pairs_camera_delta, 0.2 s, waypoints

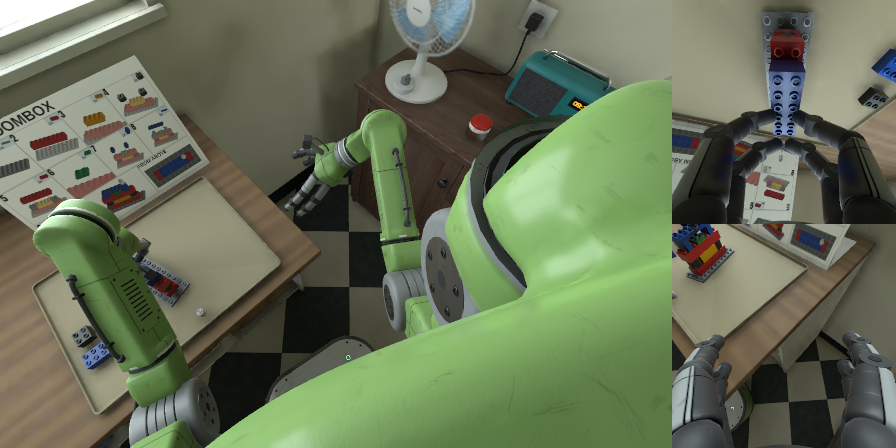R -90 -99 752, -71 29 64, 6 -88 46, 126, tips 18 -74 146, 18 74 147, -18 74 147, -18 -74 147. L -445 77 658, -36 25 90, -47 78 -41, 17, tips 18 16 145, 18 -17 145, -18 -9 144, -18 9 144. Base. Camera 1533, 0 -46 -89

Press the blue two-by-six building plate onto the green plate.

R: position x=+0 y=+0 z=-1 rotation rx=+0.1 ry=+0.0 rz=+0.0 thumb thumb_x=-1 thumb_y=+1 thumb_z=+1 index index_x=+0 index_y=+0 index_z=+0 middle middle_x=+0 middle_y=+0 middle_z=+0 ring ring_x=+0 ring_y=+0 ring_z=+0 | L: position x=+1 y=-3 z=-8 rotation rx=+0.0 ry=-0.3 rz=+0.3 grip=+21 thumb thumb_x=+0 thumb_y=+11 thumb_z=+2 index index_x=+0 index_y=-9 index_z=+2 middle middle_x=+0 middle_y=-16 middle_z=+3 ring ring_x=+0 ring_y=+16 ring_z=+3 | base forward=+0 left=+0 turn_left=+0.0
